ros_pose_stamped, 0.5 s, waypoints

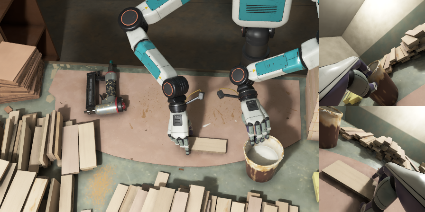R 562 -230 19, 0 21 -98, 100 -1 -1, 46, tips 15 3 122, 15 91 122, 7 36 87, -9 31 78, -18 32 70. L 592 -5 112, 47 17 -87, -82 -30 -50, 3, tips 15 -39 122, 21 -61 123, 4 -53 123, -13 -55 120, -28 -67 107. Camera 1421 -68 1323, -61 -18 -78, -17 98 -10
right_pose: {position: {x: 0.5621, y: -0.2301, z: 0.0186}, orientation: {x: -0.708, y: -0.699, z: -0.072, w: 0.075}}
right_gripper: {position: 0.0458}
right_thumb: {thumb_x: 0.0151, thumb_y: 0.0032, thumb_z: 0.1219}
right_index: {index_x: 0.0150, index_y: 0.0914, index_z: 0.1218}
right_middle: {middle_x: 0.0066, middle_y: 0.0365, middle_z: 0.0872}
right_ring: {ring_x: -0.0086, ring_y: 0.0312, ring_z: 0.0785}
right_little: {little_x: -0.0181, little_y: 0.0321, little_z: 0.0700}
left_pose: {position: {x: 0.5922, y: -0.0054, z: 0.1121}, orientation: {x: -0.792, y: 0.554, z: -0.148, w: 0.209}}
left_gripper: {position: 0.0027}
left_thumb: {thumb_x: 0.0152, thumb_y: -0.0395, thumb_z: 0.1218}
left_index: {index_x: 0.0215, index_y: -0.0614, index_z: 0.1226}
left_middle: {middle_x: 0.0037, middle_y: -0.0531, middle_z: 0.1226}
left_ring: {ring_x: -0.0125, ring_y: -0.0555, ring_z: 0.1197}
left_little: {little_x: -0.0277, little_y: -0.0666, little_z: 0.1074}

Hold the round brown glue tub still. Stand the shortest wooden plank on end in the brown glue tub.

right_pose: {position: {x: 0.5616, y: -0.2299, z: 0.0170}, orientation: {x: -0.707, y: -0.700, z: -0.073, w: 0.072}}
right_gripper: {position: 0.0255}
right_thumb: {thumb_x: 0.0151, thumb_y: 0.0081, thumb_z: 0.1219}
right_index: {index_x: 0.0151, index_y: 0.0824, index_z: 0.1224}
right_middle: {middle_x: 0.0066, middle_y: 0.0364, middle_z: 0.0872}
right_ring: {ring_x: -0.0087, ring_y: 0.0311, ring_z: 0.0782}
right_little: {little_x: -0.0179, little_y: 0.0323, little_z: 0.0705}
left_pose: {position: {x: 0.5929, y: -0.0055, z: 0.1118}, orientation: {x: -0.791, y: 0.555, z: -0.145, w: 0.213}}
left_gripper: {position: 0.0000}
left_thumb: {thumb_x: 0.0159, thumb_y: -0.0504, thumb_z: 0.1178}
left_index: {index_x: 0.0211, index_y: -0.0556, index_z: 0.1211}
left_middle: {middle_x: 0.0044, middle_y: -0.0480, middle_z: 0.1200}
left_ring: {ring_x: -0.0126, ring_y: -0.0539, ring_z: 0.1187}
left_little: {little_x: -0.0278, little_y: -0.0664, little_z: 0.1074}
